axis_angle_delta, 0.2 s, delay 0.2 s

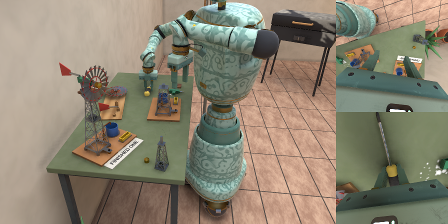R 332 -325 13, -1 -1 -100, -84 55 0, 27. L 440 224 301, 0 0 -100, 89 45 0, 67. Base. Camera 939 1034 729, -41 -75 -51, -88 48 0

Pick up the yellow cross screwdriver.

right position: 0.8 0.7 3.1; rotation: 0.69 -0.71 -0.10 2.5; gripper: 0.0
left position: 1.0 -5.2 0.6; rotation: 0.01 0.01 -1.00 12.8; gripper: 6.4
base: 0.0 0.0 0.0
